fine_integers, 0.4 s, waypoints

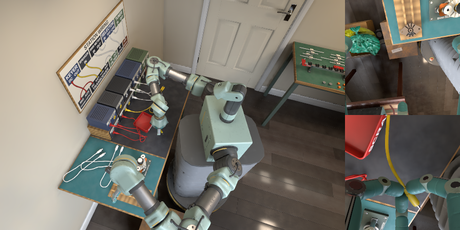R 341 -127 87, 3 -1 -100, -86 51 -3, 5, tips 0 -7 131, 12 7 132, -9 4 130. L 458 282 310, 0 0 -100, 0 -100 0, 142, tips 0 82 147, 71 -41 147, -71 -41 147. Base. Camera 352 508 1190, -8 -55 -83, -100 6 5
34084,-12654,8660,-15508,27096,-324,471,0,-692,13131,1186,738,13247,-934,405,13042,45775,28207,31007,31400,17,-33,14210,0,8200,14657,7109,-4105,14653,-7108,-4104,14653,0,0,0

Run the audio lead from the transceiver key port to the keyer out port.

38647,-14021,10004,-5225,30028,-791,0,0,-481,12998,586,338,12847,-533,307,12842,45785,28216,30999,31403,16,-26,14210,0,8202,14656,7109,-4105,14653,-7109,-4104,14653,18,-3,3
